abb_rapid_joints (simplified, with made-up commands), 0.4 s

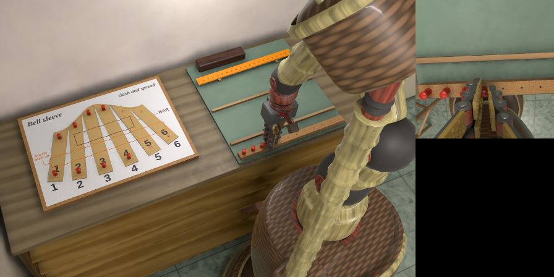R joints 19 -14 45 125 0 22 -2, 317 -100 48, 1 0 -100, -29 -96 0, 8. Torso joints 31. Base. Camera -182 636 1291, 42 -39 -82, -66 -75 3
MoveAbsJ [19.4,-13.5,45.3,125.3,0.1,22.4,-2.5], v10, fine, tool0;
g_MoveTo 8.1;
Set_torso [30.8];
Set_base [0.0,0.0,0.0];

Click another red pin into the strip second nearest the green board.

MoveAbsJ [18.9,-15.7,42.7,126.2,0.1,26.3,-2.0], v60, fine, tool0;
g_MoveTo 0.0;
Set_base [0.1,0.1,0.0];
